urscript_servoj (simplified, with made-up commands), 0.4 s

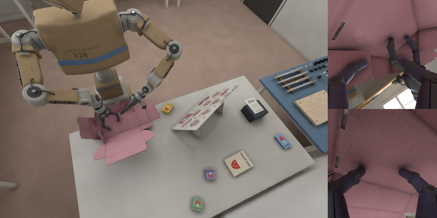R joints 76 8 -108 92 -53 -34 47, 401 -35 19, 36 21 -91, -50 87 1, 61, tips 0 -39 146, 0 38 146. L joints 74 39 -108 101 -23 8 -79, 348 64 70, 0 -74 -67, 71 -47 52, 58, tips 0 39 146, 0 -36 146. Torso joints 518. Base. Camera 918 99 1023, -44 20 -88, 37 93 2
right: servoj([1.3257, 0.1324, -1.8844, 1.6020, -0.9251, -0.5970, 0.8126])
right: rq_move(132)
right: set_thumb([0.000, -0.039, 0.146])
right: set_index([0.000, 0.038, 0.146])
left: servoj([1.2836, 0.6754, -1.8930, 1.7628, -0.3966, 0.1398, -1.3784])
left: rq_move(137)
left: set_thumb([0.000, 0.039, 0.146])
left: set_index([0.000, -0.036, 0.146])
set_torso([0.518])
set_base([0.000, 0.000, 0.0000])

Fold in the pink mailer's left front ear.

right: servoj([1.3119, 0.1250, -1.8963, 1.5771, -0.9097, -0.5971, 0.7972])
right: rq_move(137)
right: set_thumb([0.000, -0.036, 0.147])
right: set_index([0.000, 0.038, 0.148])
left: servoj([1.2770, 0.6622, -1.8918, 1.7559, -0.4025, 0.1461, -1.3905])
left: rq_move(134)
left: set_index([0.000, -0.037, 0.147])
set_base([0.000, 0.000, 0.0001])
